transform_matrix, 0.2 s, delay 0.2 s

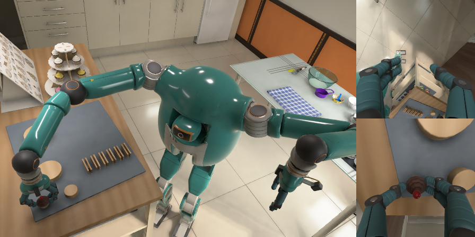R 602 -334 38, 1 0 -100, -86 51 -1, 38, tips 0 -28 145, 12 27 146, -12 27 147. L 294 381 284, 0 1 -100, 100 1 0, 60, tips 0 39 145, 12 -38 147, -12 -38 146. Base. Camera 856 225 981, -68 -26 -69, -47 87 13
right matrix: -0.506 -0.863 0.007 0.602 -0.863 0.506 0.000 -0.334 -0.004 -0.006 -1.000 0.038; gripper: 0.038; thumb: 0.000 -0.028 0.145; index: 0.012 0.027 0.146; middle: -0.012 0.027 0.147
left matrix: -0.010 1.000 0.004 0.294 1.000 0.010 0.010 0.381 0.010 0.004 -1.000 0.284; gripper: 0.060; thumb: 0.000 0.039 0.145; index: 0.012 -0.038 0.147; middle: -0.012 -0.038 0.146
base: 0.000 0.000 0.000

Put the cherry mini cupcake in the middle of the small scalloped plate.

right matrix: -0.506 -0.863 0.007 0.602 -0.863 0.506 0.000 -0.334 -0.004 -0.006 -1.000 0.067; gripper: 0.022; thumb: 0.000 -0.025 0.144; index: 0.012 0.025 0.146; middle: -0.012 0.025 0.146
left index: 0.012 -0.038 0.146
base: 0.000 0.000 -0.001
